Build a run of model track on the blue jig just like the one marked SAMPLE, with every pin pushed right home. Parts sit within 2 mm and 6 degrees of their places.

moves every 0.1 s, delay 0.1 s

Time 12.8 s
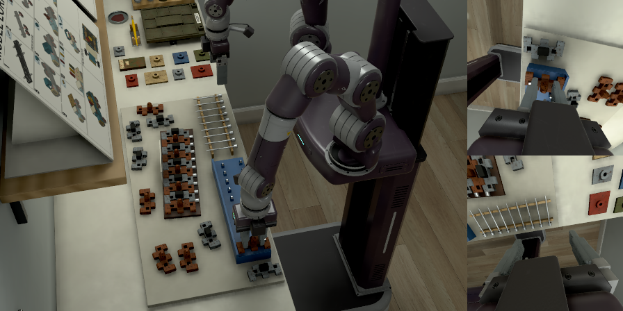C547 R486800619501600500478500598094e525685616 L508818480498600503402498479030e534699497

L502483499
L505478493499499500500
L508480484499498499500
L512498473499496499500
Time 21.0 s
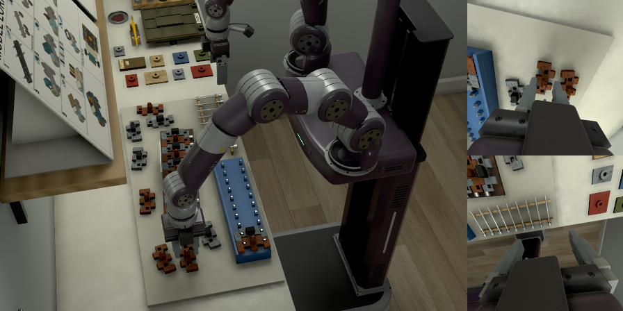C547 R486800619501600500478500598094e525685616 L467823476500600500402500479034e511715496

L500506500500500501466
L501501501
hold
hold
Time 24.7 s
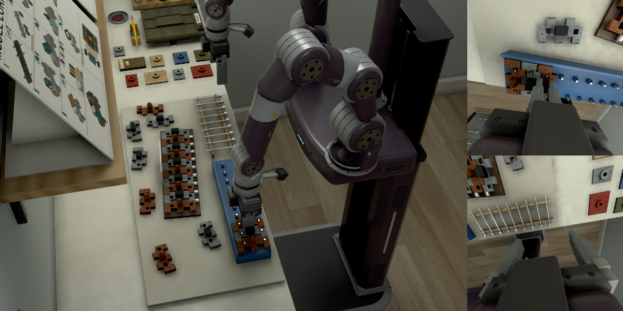C547 R486800619501600500478500598094e525685616 L504819495501600501479499598012e531698506

hold
hold
L501498501
L500491501
L496483500500499500500
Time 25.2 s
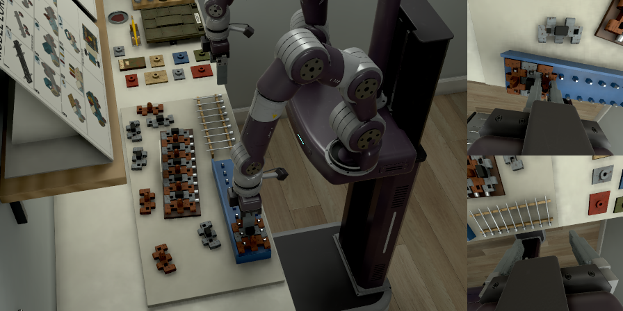C547 R486800619501600500478500598094e525685616 L504818495501600501479499598018e531698506

L484478498500497500500
L469480496500494500500
L454498494500492500500
L447519494500491501516
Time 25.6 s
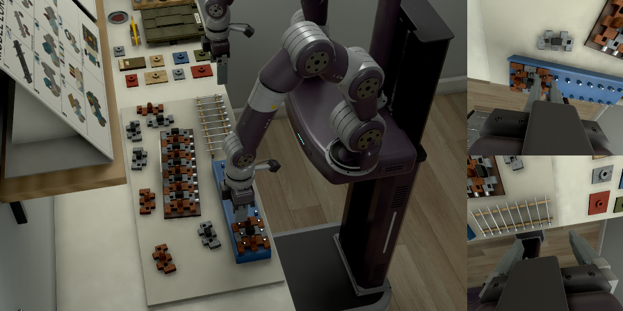C547 R486800619501600500478500598094e525685616 L498811495501600501475500597018e532695508

L457527495500492501500
L474522497499495501500
L489512499
hold
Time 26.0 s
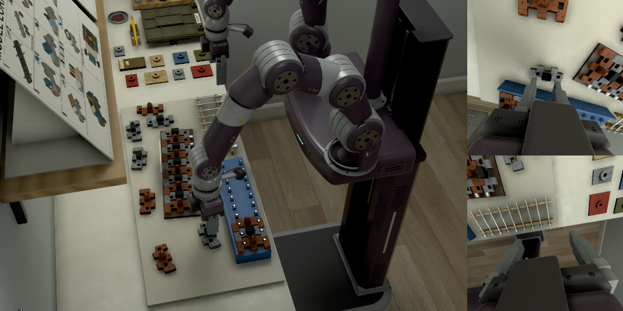C547 R485800619501600500478500598094e525685616 L480819492501600500465500594034e519705505

hold
hold
hold
hold
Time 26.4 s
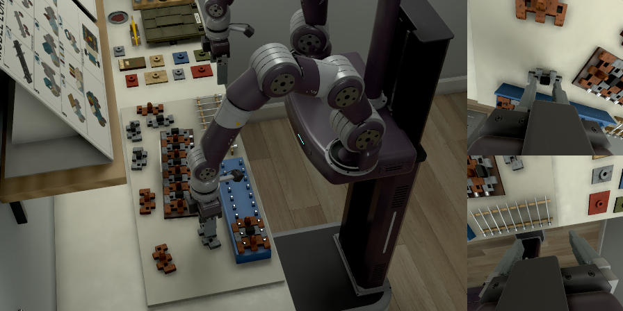C547 R486800619501600500478500598094e525685616 L480820492500600500465500594034e518706505

hold
L502501500
L501504500
L501510500
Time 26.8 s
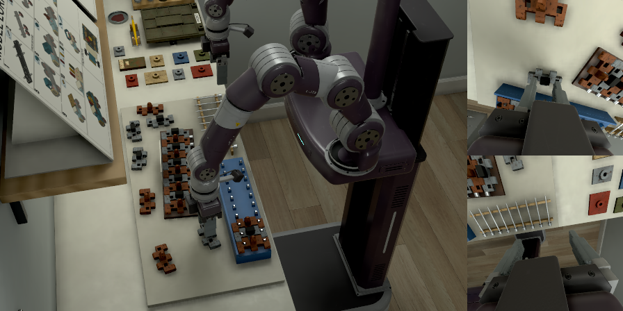C547 R486800619501600500478500598094e525685616 L480821492500600500465500594034e518706505

L501514500
L501512500
L501505500500499501466
L501501500
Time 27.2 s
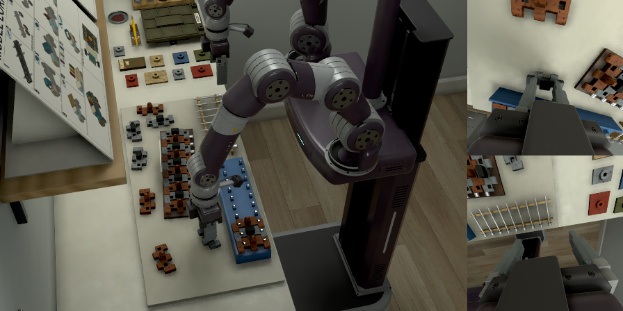C547 R485800619501600500478500598094e525685616 L480825492500600500465500594034e515709504

L501500500500500500500
hold
L501498500
L501491500
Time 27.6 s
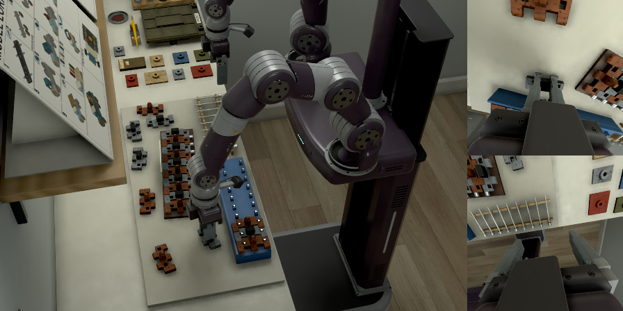C547 R486800619501600500478500598094e525685616 L480826492500600500464500593021e515710504

L502482501500502500500
L506468503500511500500
L511459505500521500500
L517464507501534500500
